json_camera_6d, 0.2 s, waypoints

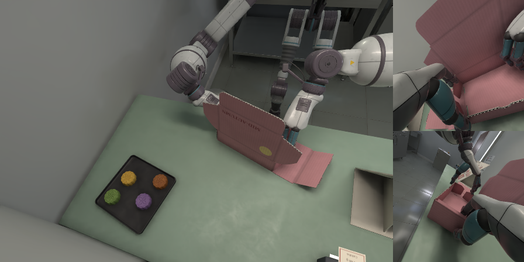R 111 -23 890, 26 61 75, 77 34 -54, 6, tips 21 47 152, 30 74 154, 6 74 153. L 311 20 782, 9 63 77, 47 -71 52, 107, tips 22 5 153, 29 -124 156, 6 -121 153. Base. Camera 1654, -14 -55 -82
{"right": {"position": [0.111, -0.023, 0.890], "rotation": [0.584, -0.719, 0.376, 0.767, 0.339, -0.544], "gripper": 0.006, "thumb": [0.021, 0.047, 0.152], "index": [0.030, 0.074, 0.154], "middle": [0.006, 0.074, 0.153]}, "left": {"position": [0.311, 0.020, 0.782], "rotation": [-0.876, -0.319, 0.361, 0.473, -0.709, 0.523], "gripper": 0.107, "thumb": [0.022, 0.005, 0.153], "index": [0.029, -0.124, 0.156], "middle": [0.006, -0.121, 0.153]}, "base": [0.000, 0.000, 0.000]}

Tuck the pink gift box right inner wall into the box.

{"right": {"position": [0.109, -0.022, 0.890], "rotation": [0.584, -0.719, 0.377, 0.769, 0.341, -0.540], "gripper": 0.000, "thumb": [0.022, 0.049, 0.151], "index": [0.030, 0.071, 0.153], "middle": [0.006, 0.070, 0.152]}, "left": {"position": [0.312, 0.024, 0.787], "rotation": [-0.880, -0.318, 0.352, 0.464, -0.731, 0.500], "gripper": 0.064, "thumb": [0.022, -0.024, 0.154], "index": [0.029, -0.109, 0.159], "middle": [0.006, -0.110, 0.155]}, "base": [0.000, 0.000, -0.001]}
